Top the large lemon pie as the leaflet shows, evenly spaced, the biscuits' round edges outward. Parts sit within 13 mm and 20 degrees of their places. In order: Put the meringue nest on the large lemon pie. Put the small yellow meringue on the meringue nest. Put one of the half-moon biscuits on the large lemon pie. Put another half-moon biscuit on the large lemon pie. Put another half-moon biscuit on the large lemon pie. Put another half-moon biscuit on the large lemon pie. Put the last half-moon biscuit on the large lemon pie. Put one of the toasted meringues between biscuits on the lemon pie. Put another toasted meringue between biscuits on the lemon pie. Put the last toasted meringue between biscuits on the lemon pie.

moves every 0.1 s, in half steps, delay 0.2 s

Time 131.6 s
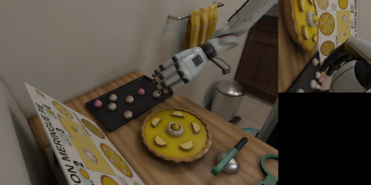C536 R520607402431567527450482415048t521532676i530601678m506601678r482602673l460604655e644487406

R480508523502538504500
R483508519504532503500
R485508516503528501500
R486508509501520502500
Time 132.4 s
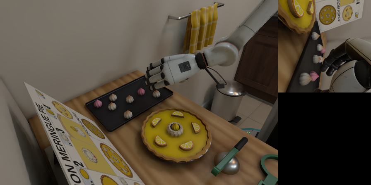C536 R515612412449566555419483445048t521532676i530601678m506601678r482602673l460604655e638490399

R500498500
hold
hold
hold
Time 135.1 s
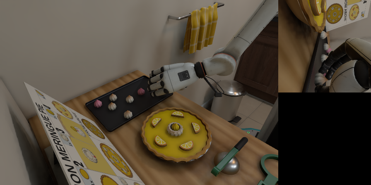C536 R515620411448565556419483444027t520542676i530591679m506588677r482584673l461586655e631494399

R515452433498470501500
R515462424498466501500
R515470420499462498500
R514478418499460498500
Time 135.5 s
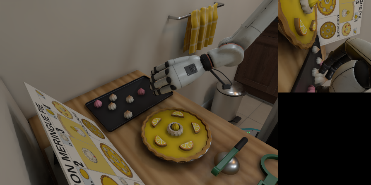C536 R516610399439565546430483431027t520542676i530591679m506588677r482584673l461586655e640489399

R514484418497460499500t501505499
R512494423497464499500
R511500435497468499500
R508510452497476499500t500505499
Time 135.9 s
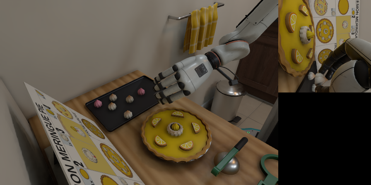C536 R518605381429565527452483414027t520542676i530591679m506588677r482584673l461586655e644486398

R503514470497484499500
R502510486
R502502495
hold
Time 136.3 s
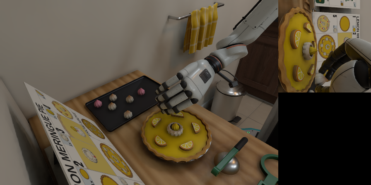C536 R519607371426566515466483408026t519542676i530591679m506588677r482584673l461586655e642487398

hold
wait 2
R503510501
R503522501
R500528500501498502500
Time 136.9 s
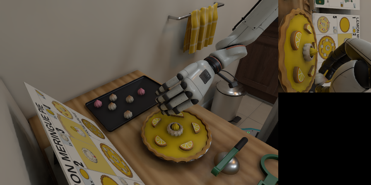C536 R519608370426566514466482408026t519542676i530591679m506588677r482584673l461586655e641488398

R500526500
R503522501
R503514501t501503500i500497499
R502508499t500501500i500499500
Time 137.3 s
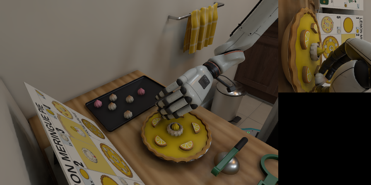C536 R519613370426565514467482407026t519542676i530591679m506588677r482584673l461586655e637490398

Rt500499500i500501500m500501500r500501500l500501500
R501502502t501498500i500501500m500502500r500502500l500502500
Rt501497500i500501500m500503500r500503500l500503500
Rt501495500i500502500m500503500r500503500l500503500
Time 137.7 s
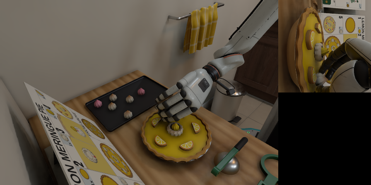C536 R519615370425565514467482407027t518542676i531593679m506588677r482584673l461587655e635491397

Rt501493500i500503499m500503500r500503500l500503500
Rt501492501
Rt501491501
R503498501t501490502m500501500r500501500
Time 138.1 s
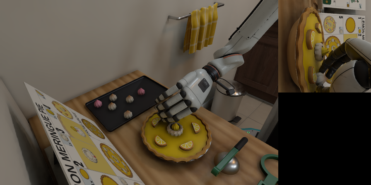C536 R519616370425565514467482407030t518542675i531595679m506591677r482588673l461590655e635491397

R503488501t502490502
R500476504t502490502
R489462514500506500500t501491502
R476456525500512500500t500497500i500503500m500505500r500507500l500508500
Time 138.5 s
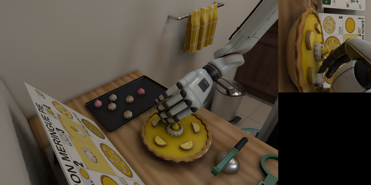C536 R519615370425565514467482407035t519539676i531597678m506593677r482589673l461591655e636491397

R455462541500520500500t501500499i499504500m500507500r500512500l500513500
R436474557500528500500t501502499
R427488566500532500500
R424496567501532502500
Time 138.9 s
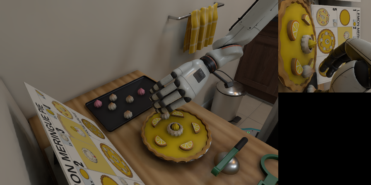C536 R512607378428565522457483412047t520531677i530600678m506599677r482598673l461601655e638489398

R424506567501532502500
R425512567502532504500
R436516557504528503500
R445518548504524503500
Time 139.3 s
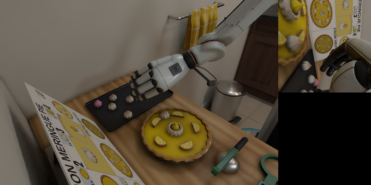C536 R497607392435566537439483423047t521532676i530601678m506600677r482601673l461604655e631494398

R463520533502518504500
R481520520502510504500
R494512510
hold
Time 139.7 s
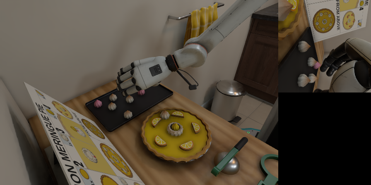C536 R485611403443566549426483435047t521532676i530601678m506600677r482601673l461604655e622501398

R502496499501500502500
hold
hold
R503498501
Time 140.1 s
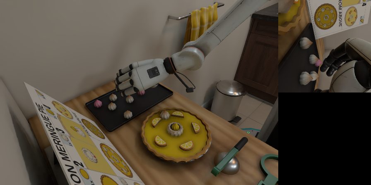C536 R484613405443565550425483436047t521532676i530601678m506600677r482601673l461604655e620503398

hold
R504506500
R504520498
R504534498
R504536498
R504532498t501502500m500501500r500498500l500498500
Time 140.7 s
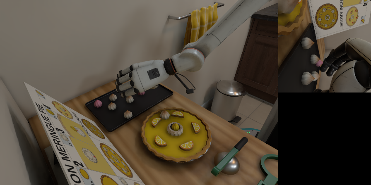C536 R484615404443565550425483436047t521532676i530601678m506600677r482601673l461604655e619504398

R502524499t501505500i500498500m500500501
R502516499i500495500m500496500r500495500l500495500
R503508501t501509500i500490500m500490500r500490500l500491500
R504506500t502510500i500488500m500488500r500488500l500488500
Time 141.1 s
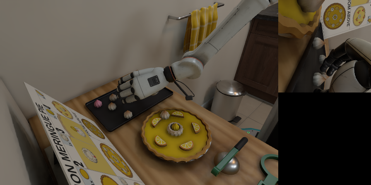C536 R484623404443565551425483436045t521534676i530600678m506601678r482600673l461603655e616507398

Rt502501500i500499500m500501500r500496500l500496500
Rt503502499i500500499m500502499r500498500l500498500
Rm500503500
Rt503504500i500497500m500497500r500497500l500497500
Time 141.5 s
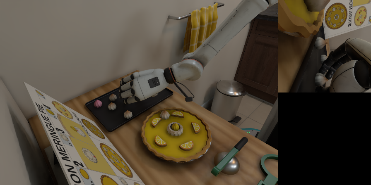C536 R484623404443564551425483436029t519541676i530592679m506591678r482589673l461592655e615508398

Ri500497500
R502496499
R502492499i500497499
R503484501l500499500
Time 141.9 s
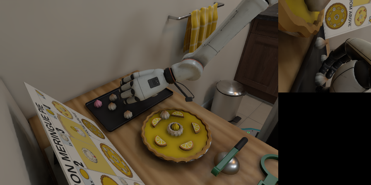C536 R484623404443564551425483436029t519542676i530592678m506592678r482587673l461590655e615508398

R508470494
R514450482498498501500t500504499
R527442458497496499500
R542446434499492498500
